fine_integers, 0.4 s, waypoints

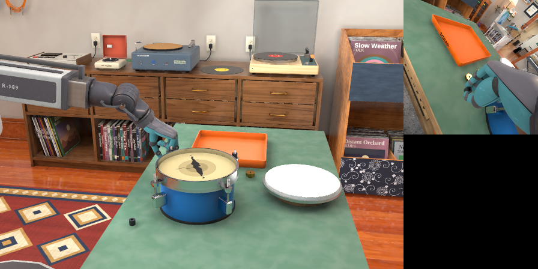R 644 -132 64, 0 1 -100, 100 9 0, 7, tips 15 37 122, 23 60 122, 6 58 123, -8 29 64, -17 31 56. Base. Camera 443 -1351 592, 24 91 -35, 97 -25 0
64357,-13222,6436,-21207,-23100,-30,695,1535,3709,12189,2309,6010,12232,585,5798,12312,-768,2864,6400,-1717,3124,5638,0,0,0

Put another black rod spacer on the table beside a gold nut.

64308,-13161,2380,-21225,-23129,80,0,1462,4721,11838,2246,5671,12149,554,5117,11982,-785,2886,6311,-1675,3130,5692,-6,9,0
